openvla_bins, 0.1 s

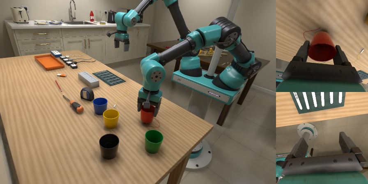R -120 -320 1117, -9 87 49, -70 -40 58, 94. L 47 84 717, -8 87 49, -92 -26 30, 69. Camera 489, 9 -87 -49

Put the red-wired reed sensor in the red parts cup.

128 128 128 128 128 128 255 128 128 128 128 128 128 173
